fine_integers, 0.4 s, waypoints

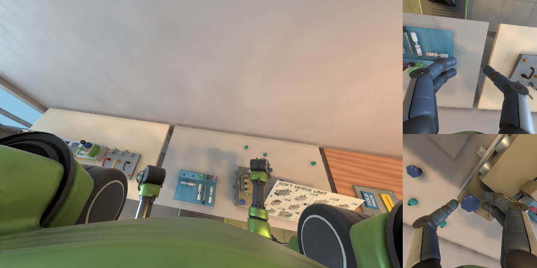R 393 -293 134, 0 0 -100, -67 74 0, 42, tips 0 -30 145, 12 29 146, -12 29 147. L 198 295 238, 0 0 -100, 0 100 0, 48, tips 0 33 145, 12 -32 146, -12 -32 147. Base. Camera 97 11 1022, 50 8 -86, 16 -99 0
39325,-29262,13436,-11267,29321,39,4236,0,-3019,14496,1152,2915,14638,-1151,2938,14669,19779,29499,23781,-10,31392,-43,4828,0,3334,14522,1151,-3196,14645,-1151,-3213,14658,0,0,0

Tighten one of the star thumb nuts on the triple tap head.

39282,-29271,13409,-11272,29318,35,2324,0,-2327,14504,1151,2206,14652,-1151,2077,14683,19783,29494,23781,-10,31378,-42,4831,0,3291,14518,1152,-3206,14639,-1152,-3223,14651,17,2,1
